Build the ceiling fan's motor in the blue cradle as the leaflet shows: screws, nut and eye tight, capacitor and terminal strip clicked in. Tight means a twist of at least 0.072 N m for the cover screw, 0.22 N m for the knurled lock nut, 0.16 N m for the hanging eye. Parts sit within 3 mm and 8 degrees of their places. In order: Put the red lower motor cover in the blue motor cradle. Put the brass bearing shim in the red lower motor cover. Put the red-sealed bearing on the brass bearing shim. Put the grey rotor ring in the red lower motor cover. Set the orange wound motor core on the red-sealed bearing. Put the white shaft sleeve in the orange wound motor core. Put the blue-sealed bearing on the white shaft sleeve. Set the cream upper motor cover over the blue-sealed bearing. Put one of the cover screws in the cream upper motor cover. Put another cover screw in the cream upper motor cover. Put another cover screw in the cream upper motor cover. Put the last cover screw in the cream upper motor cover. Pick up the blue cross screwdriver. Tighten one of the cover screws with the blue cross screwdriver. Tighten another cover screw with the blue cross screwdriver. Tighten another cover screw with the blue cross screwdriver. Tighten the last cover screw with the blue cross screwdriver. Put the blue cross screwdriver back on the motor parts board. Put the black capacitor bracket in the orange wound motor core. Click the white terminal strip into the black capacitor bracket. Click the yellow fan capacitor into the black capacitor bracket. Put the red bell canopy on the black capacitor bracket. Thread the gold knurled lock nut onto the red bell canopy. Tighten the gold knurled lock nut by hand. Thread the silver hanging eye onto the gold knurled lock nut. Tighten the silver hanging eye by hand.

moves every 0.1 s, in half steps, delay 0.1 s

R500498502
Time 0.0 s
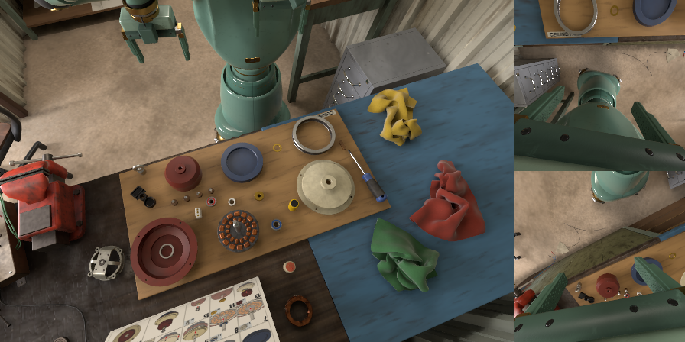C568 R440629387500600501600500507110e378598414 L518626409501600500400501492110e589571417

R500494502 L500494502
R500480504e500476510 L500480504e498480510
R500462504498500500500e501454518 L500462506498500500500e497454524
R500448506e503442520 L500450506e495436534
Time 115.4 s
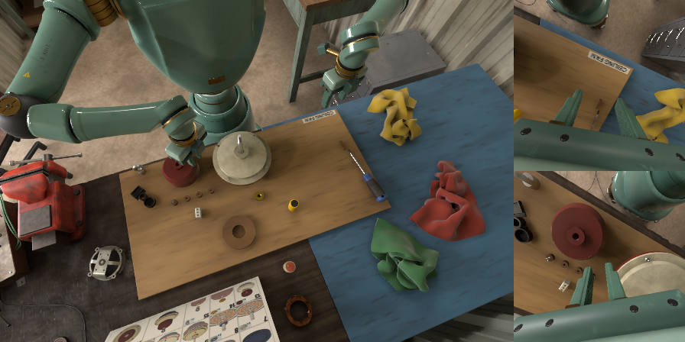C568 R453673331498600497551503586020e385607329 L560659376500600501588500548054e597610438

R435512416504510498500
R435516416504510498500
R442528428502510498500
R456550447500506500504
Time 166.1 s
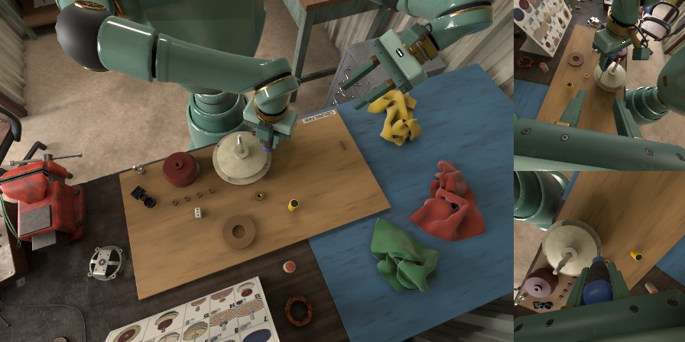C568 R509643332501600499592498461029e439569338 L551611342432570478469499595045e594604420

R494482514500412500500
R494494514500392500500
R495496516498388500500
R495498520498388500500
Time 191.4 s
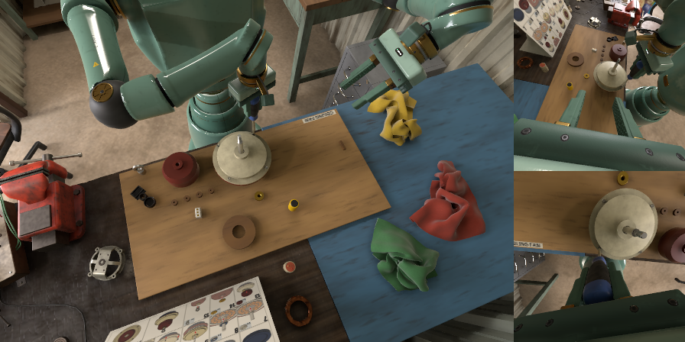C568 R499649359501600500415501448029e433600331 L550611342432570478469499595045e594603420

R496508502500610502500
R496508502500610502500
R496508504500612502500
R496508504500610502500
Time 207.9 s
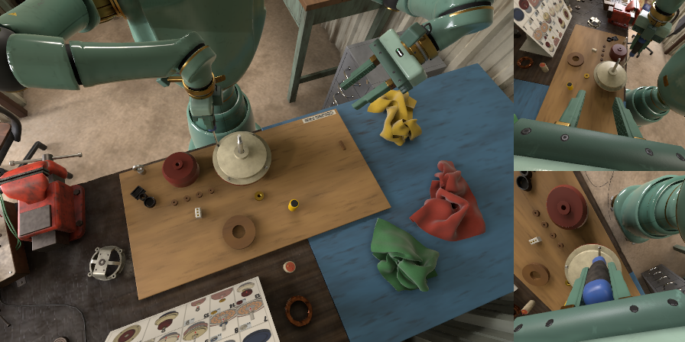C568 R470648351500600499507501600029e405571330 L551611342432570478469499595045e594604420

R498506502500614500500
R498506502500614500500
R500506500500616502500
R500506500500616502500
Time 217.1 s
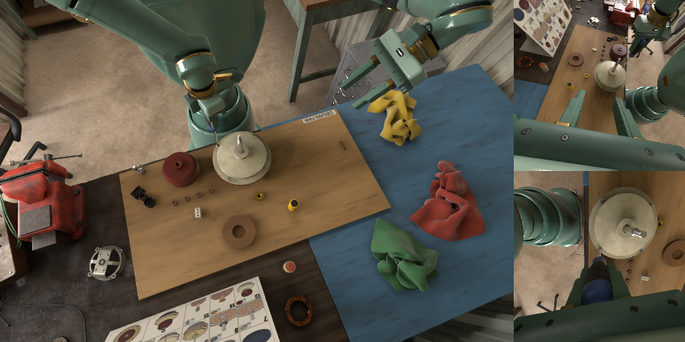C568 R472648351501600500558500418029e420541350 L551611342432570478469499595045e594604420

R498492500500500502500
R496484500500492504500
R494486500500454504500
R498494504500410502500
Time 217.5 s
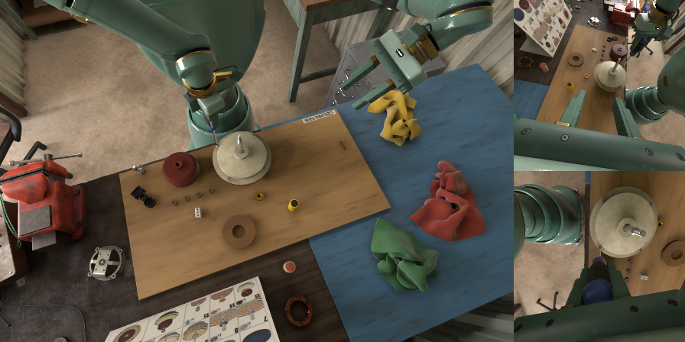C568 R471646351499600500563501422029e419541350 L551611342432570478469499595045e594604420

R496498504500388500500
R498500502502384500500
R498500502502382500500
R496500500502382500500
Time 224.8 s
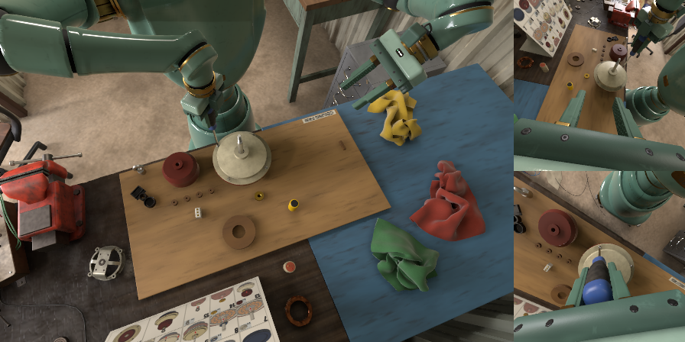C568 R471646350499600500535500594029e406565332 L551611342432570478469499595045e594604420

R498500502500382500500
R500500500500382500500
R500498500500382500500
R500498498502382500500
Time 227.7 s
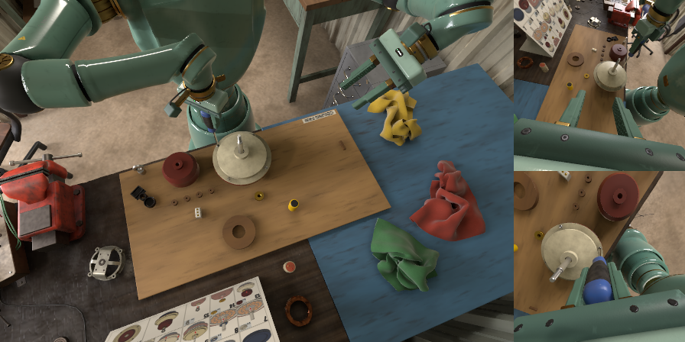C568 R470649350500600500417500556029e403583327 L550611342432570478469499595045e594604420

R498506504500610500500
R498506504500610500500
R500508504500612500500
R500508502500612500500
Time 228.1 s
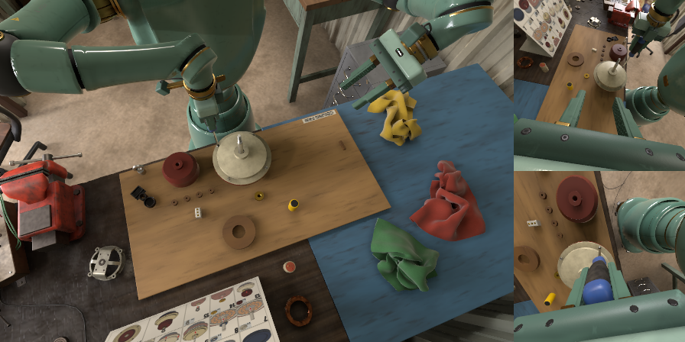C568 R470649350499600499482500598029e405574329 L551611342432570478469499595045e594604420

R500506502500610500500
R496506502500610498500
R498506504498612498500
R500506502498612500500
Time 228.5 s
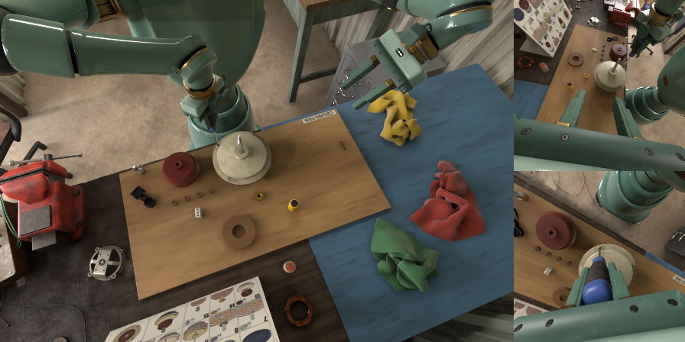C568 R470649351500600500565500576029e407562333 L551611342432570478469499595045e594604420

R502506500500610502500
R500506498500610500500
R498506500498610500500
R498506500498612500500
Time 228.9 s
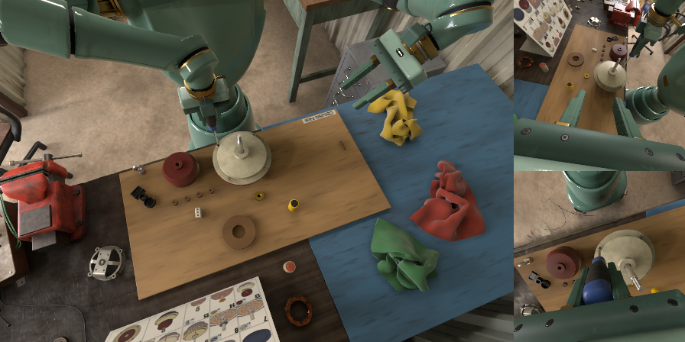C568 R471649351500600501599500516029e411556337 L551611342432570478469499595045e594604420

R500506498498610502500
R500504498498610502500
R498504498498610502500
R498504498498588502500
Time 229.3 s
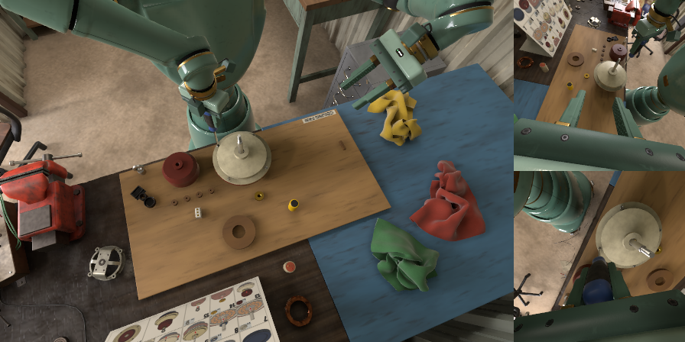C568 R471649351501600501575500434029e417545346 L551611342432570478469499595045e594604420

R500504498498546504500
hold
R496504500498502502500
hold
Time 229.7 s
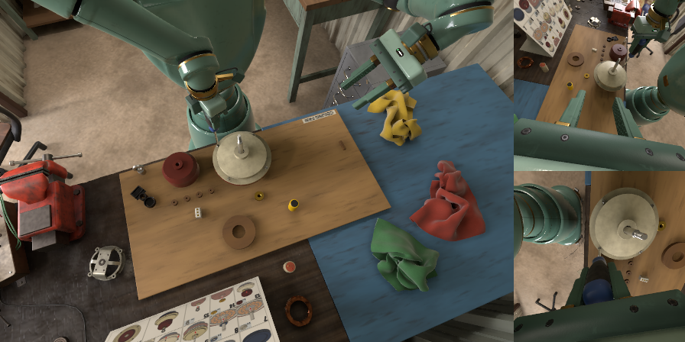C568 R472649351500600501560500420029e419543348 L551611342432570478469499595045e594604420

hold
R498492500500500502500
R496484498500492502500
R496486500500452502500
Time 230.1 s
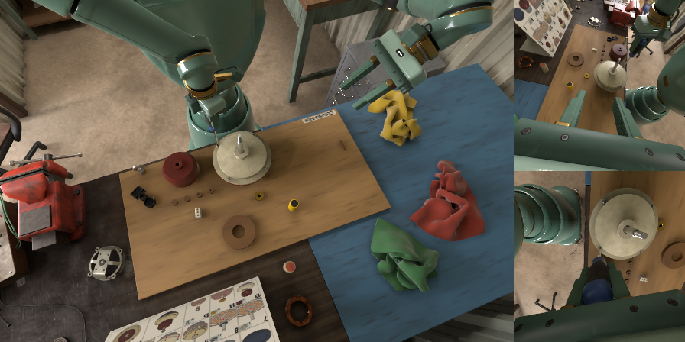C568 R472648351500600500561500421029e419543348 L551611342432570478469499595045e594604420

R498494504500410502500
R500498504500388502500
R498500500502384500500
R496500500502384500500
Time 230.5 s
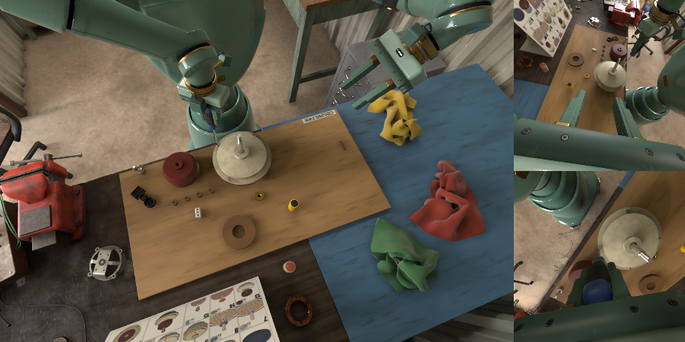C568 R471646351499600500599501484029e412550341 L551611342432570478469499595045e594603420

R496498500502384500500
R500498502502382502500
R500500500502382502500
R498500498502382500500
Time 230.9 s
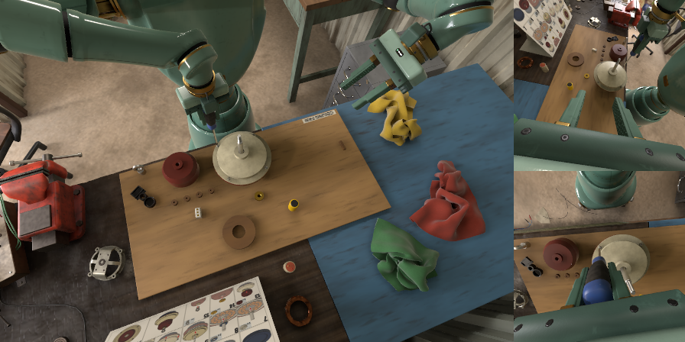C568 R471646351499600500584501555029e409558336 L551611342432570478469499595045e594603420

R498500498502382500500
R498500498502382500500
R498498502500382500500
R498498500500384500500
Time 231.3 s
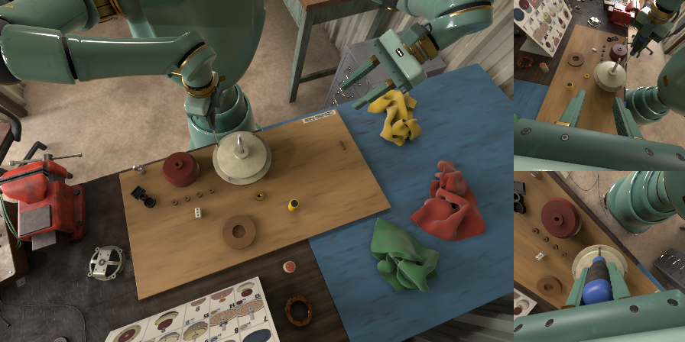C568 R470647350500600500513500599029e405568331 L551611342432570478469499595045e594603420

R502500500500382502500
R504500498502384502500
R502500498502382500500
R502498498502384500500
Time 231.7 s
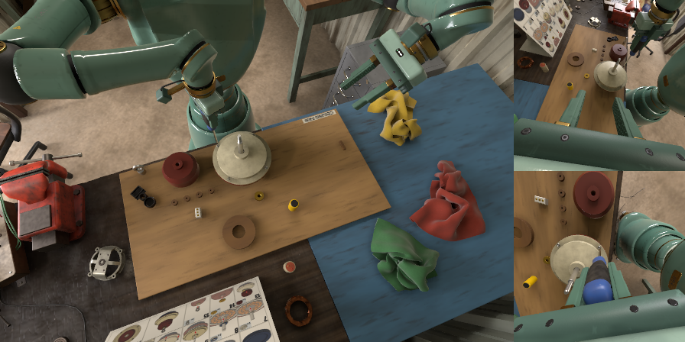C568 R471646350499600500433499574029e404577328 L551611342432570478469499595045e594603420

R500498502500384500500
R502498502500384500500
R502500502500382500500
R502500500502382500500
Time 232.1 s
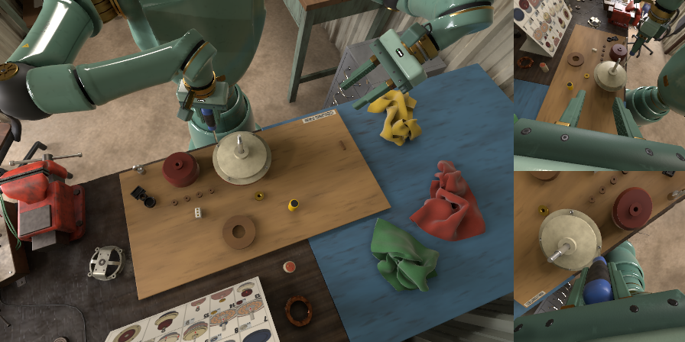C568 R471646350499600500400499499029e403586326 L551611342432570478469499595045e594603420

R502500500502388500500
R500502502500424500500
R500504502500460500500
R500502502500486500500
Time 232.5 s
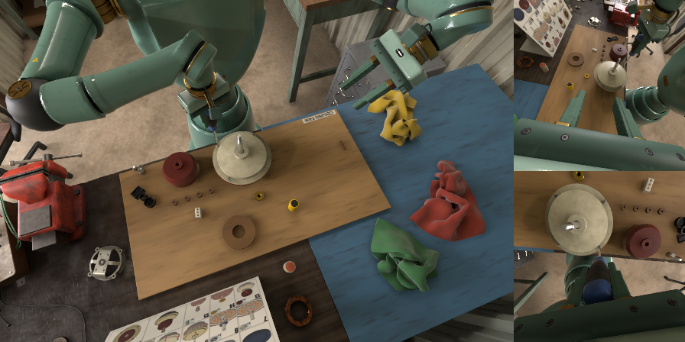C568 R471647350499600500423500436029e404595326 L551611342432570478469499595045e594604420

R500500500500496500500
hold
hold
hold
R500504502
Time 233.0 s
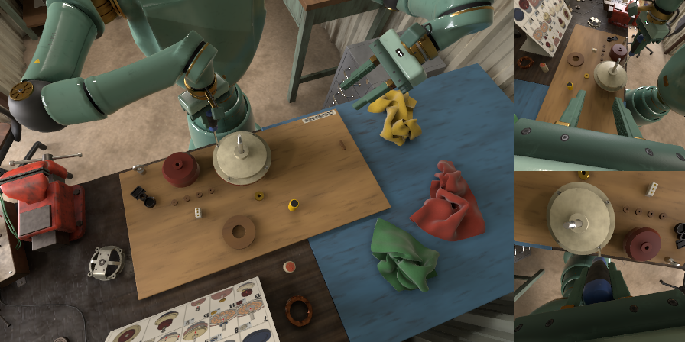C568 R471647350499600500425500434029e404595326 L551611342432570478469499595045e594604420

R500510502
R500516502
R500516500500508500500
R498516500500544500500
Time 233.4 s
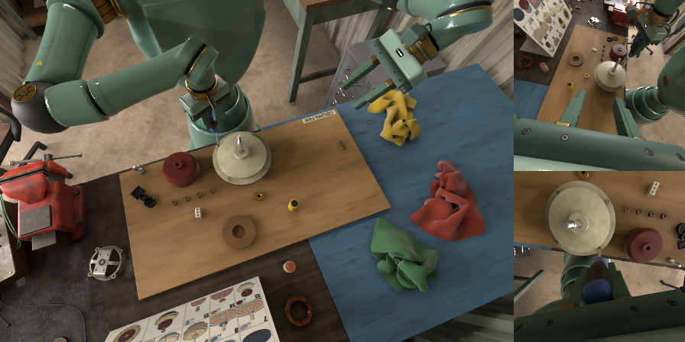C568 R471649350499600500424499435029e404596326 L551611342432570478469499595045e594603420

R498516500500584500500
R496512500500606500500
R496510500500610500500
R496510500500610500500
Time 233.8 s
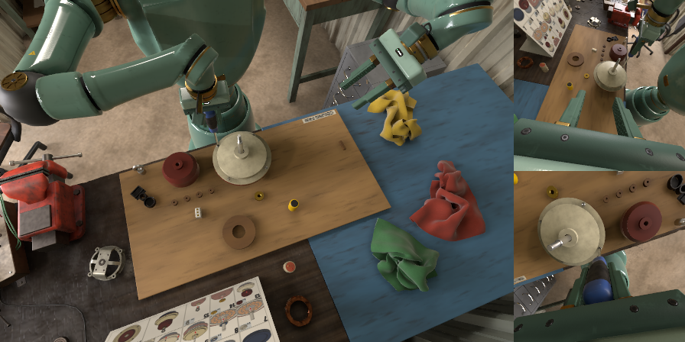C568 R471649350499600500401499489029e404591326 L551611342432570478469499595045e594604420

R496510502500612500500
R496510502500612500500
R496510502500610500500
R498510502500612500500
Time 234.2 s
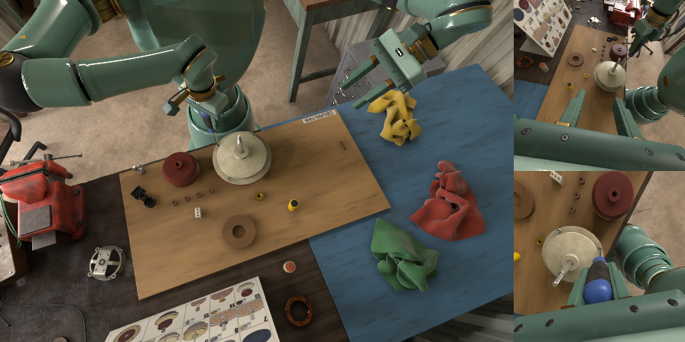C568 R471649350499600500423500564029e404582327 L551611342432570478469499595045e594604420

R498508506498612500500
R498508504498612500500
R496510502500610498500
R498510502500610498500
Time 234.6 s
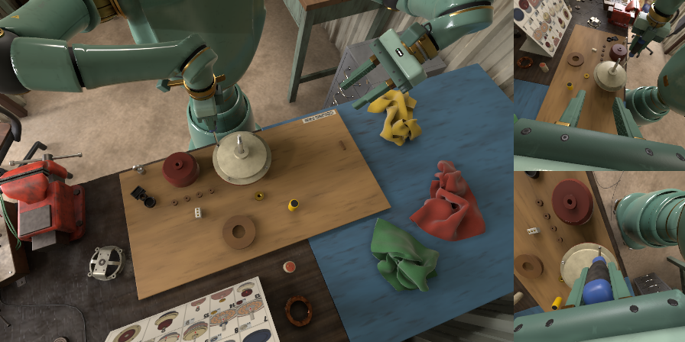C568 R470649350499600500492500600029e405573329 L551611343432570478469499595045e594604420

R500508504498608500500
R500508500500596500500
R500508500500578500500
R500508502498570500500
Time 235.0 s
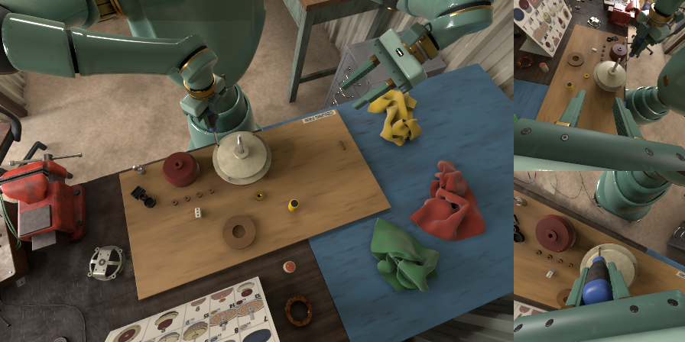C568 R470649351500600500560500580029e407565332 L551611343432570478469499595045e594604420

R500508502498568500500
R500508502498568500500
R498508498500568500500
R498508498500568500500
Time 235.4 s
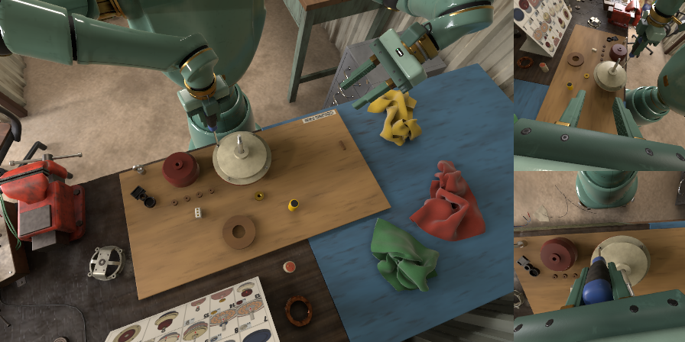C568 R471649351500600500590500543029e410559335 L551611342432570478469499595045e594604420

R498508500498568500500
R500508498498570502500
R500506498498566502500
R500508498498552502500
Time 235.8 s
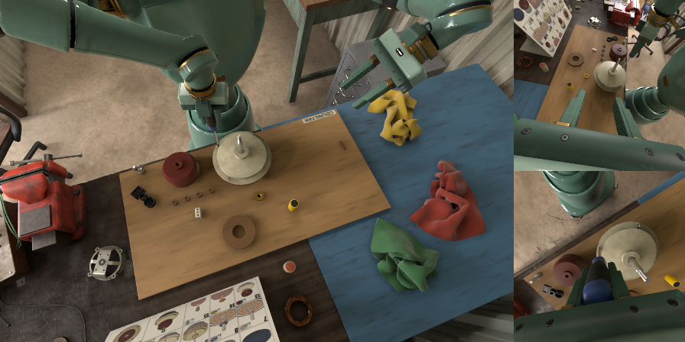C568 R471649351500600501600500496029e412554338 L551611343432570478469499595045e594604420

R500500500500476500500
hold
hold
hold
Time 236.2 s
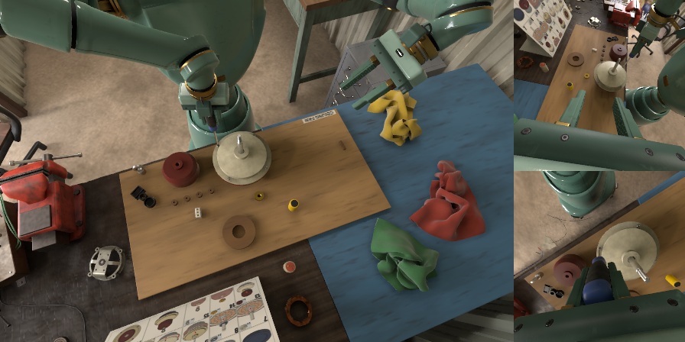C568 R471649351500600501600500501029e412554339 L551611342432570478469499595045e594604420

hold
R496500498500510498500
R498498498500518498500
R500488502498514500500
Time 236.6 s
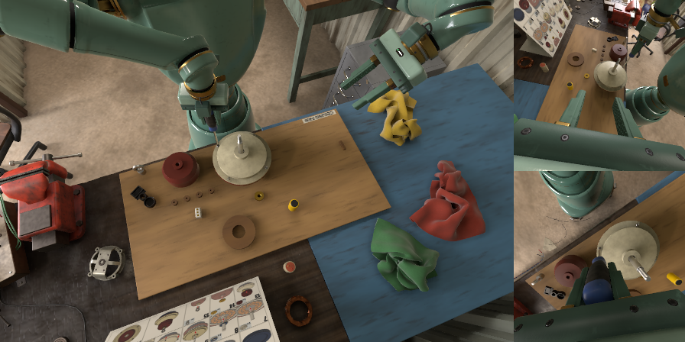C568 R471649351501600501600499497029e412553339 L551611342432570478469499595045e594603420

R502474502
R502460494500498500500
R502454488502488500500
R504466488500452500500
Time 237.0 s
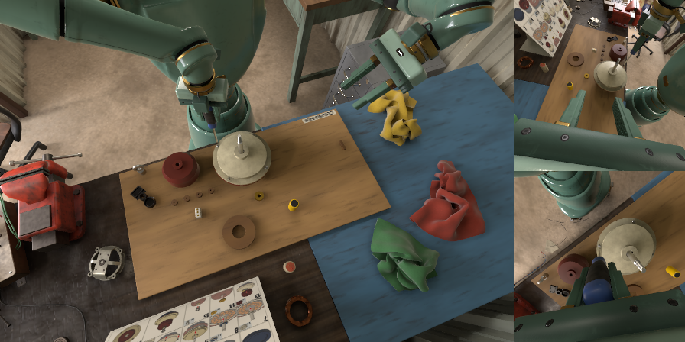C568 R471643350500600500600500494029e410550341 L551611342432570478469499595045e594603420

R503484484500414500500
R507494482500394502500
R507498480500392502500
R507498478500390500500
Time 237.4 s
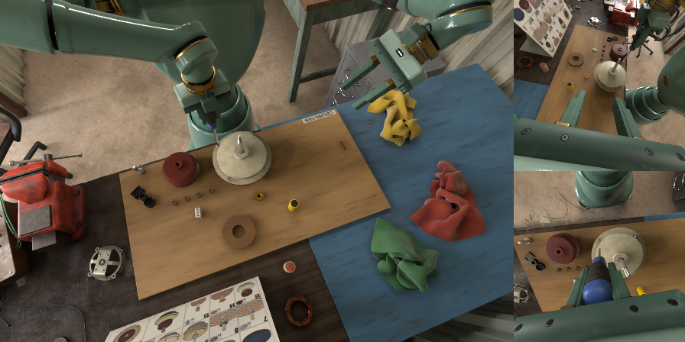C568 R472639346500600500585500553029e406556337 L551611342432570478469499595045e594604420

R507500476500390500500
R507500476500390500500
R509500476500390500500
R509502476500390500500
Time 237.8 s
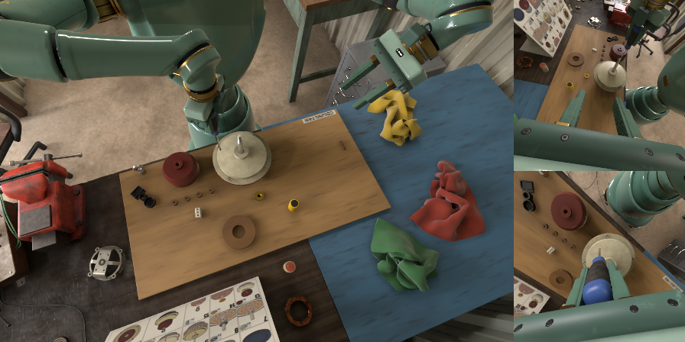C568 R474639340500600500510500599029e404570330 L551611342432570478469499595045e594603420

R507502478498392500500
R507500476498390500500
R511500476500390502500
R509500476500390502500
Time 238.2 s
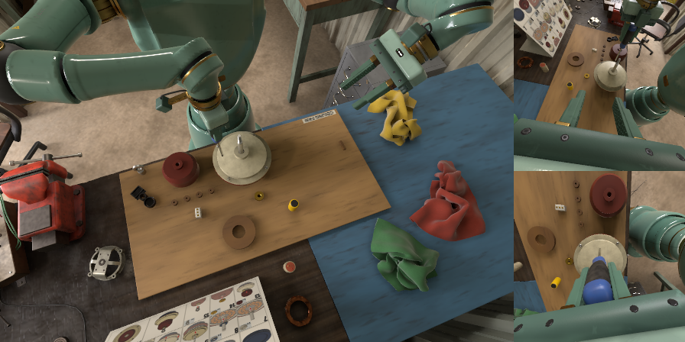C568 R475640336500600499444501583029e404577328 L551611342432570478469499595045e594603420

R507500476500390500500
R507500476500390500500
R507502476500390500500
R509502478500390500500
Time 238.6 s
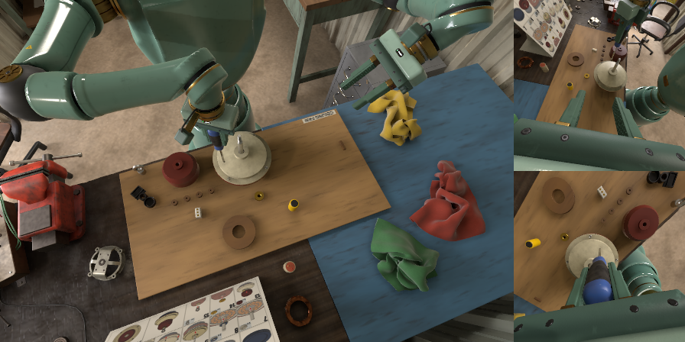C568 R477640330500600500402500517029e405587326 L551611342432570478469499595045e594603420

R509500476500390500500
R507500476500390500500
R507502478500392500500
R505504484498390500500
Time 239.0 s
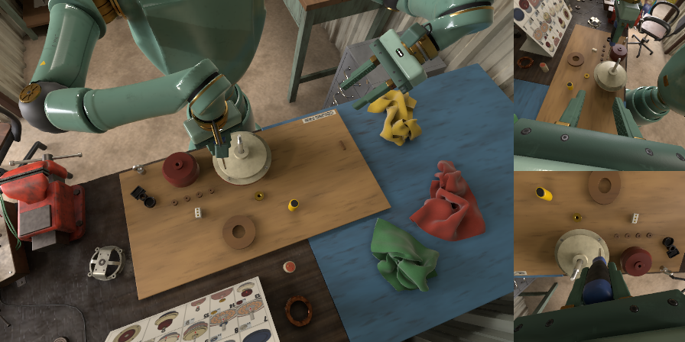C568 R479641325500600500419500441029e408596326 L551611342432570478469499595045e594603420

R506508486498396500500
R504520486500422500500
R504530486502450500500
R502522492500476500500
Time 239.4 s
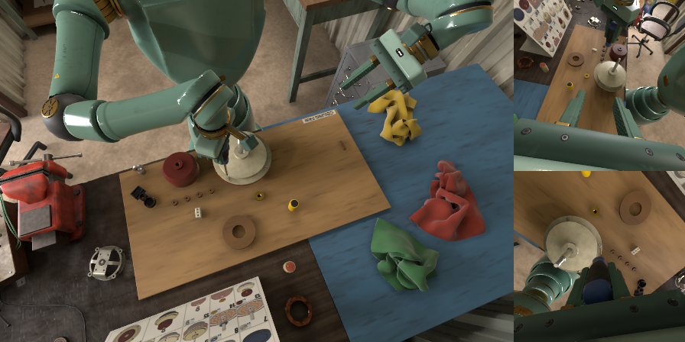C568 R480644322500600500471500404029e410605326 L551611342432570478469499595045e594603420

hold
hold
hold
hold
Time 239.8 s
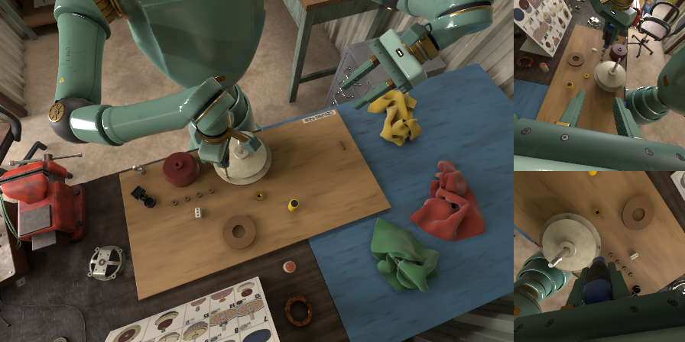C568 R480646321500600500477500403029e411609327 L551611342432570478469499595045e594603420

R500500502
R502504506
R502508506500516500500
R498510502500548498500
R496508498500572498500
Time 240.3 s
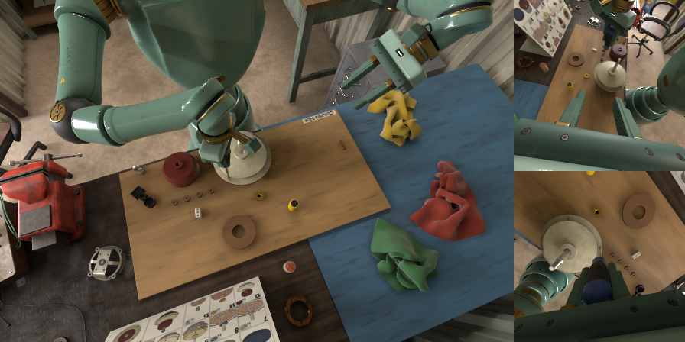C568 R480648322500600500469500405029e411609327 L551611342432570478469499595045e594604420

R498506498500580500500
R498506500500562500500
R498510502500532500500
R498512500502532500500
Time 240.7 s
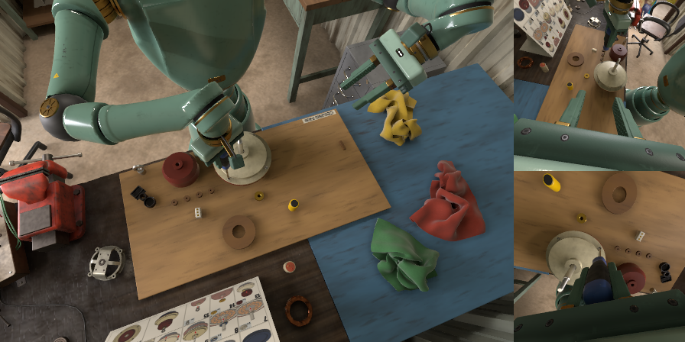C568 R480649321500600499428500431029e409605326 L551611342432570478469499595045e594603420

R498514500502566500500
R496512500502596500500
R494510500502608500500
R494510502502610500500
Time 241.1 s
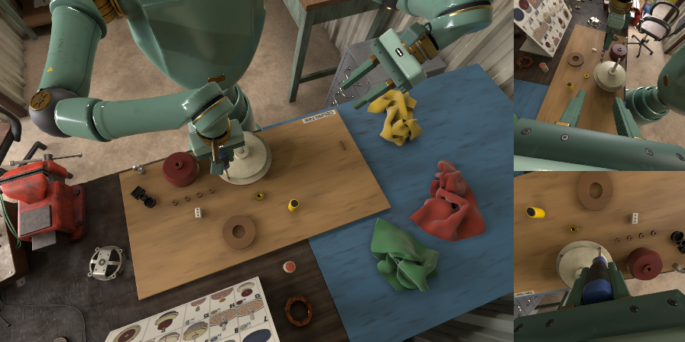C568 R479649321501600499403501476029e408601326 L551611343432570478469499595045e594604420

R496510502502608502500
R496508502502610502500
R496508504502608502500
R494508504502608500500
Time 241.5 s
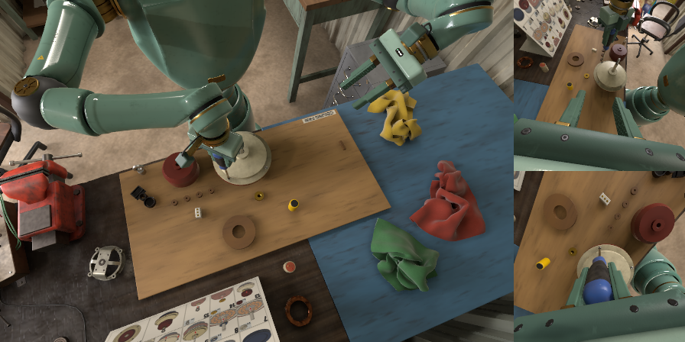C568 R479649321501600499415501553029e407593326 L551611342432570478469499595045e594604420

R494510506502610500500
R496510506502610502500
R496508504504610502500
R498508504504610502500
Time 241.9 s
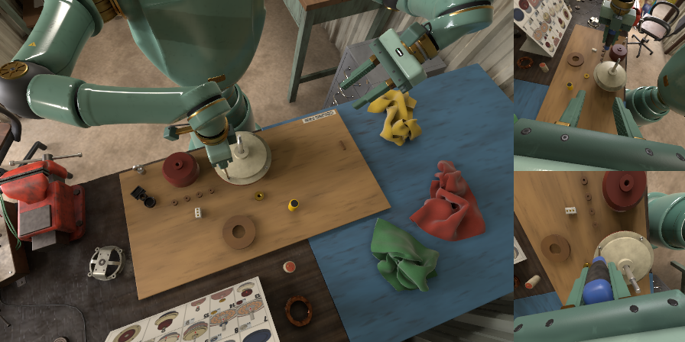C568 R479649321501600499479502598029e406586326 L551611342432570478469499595045e594604420

R498508506502608502500
R498508506502608502500
R498508506502610502500
R500508506502610502500
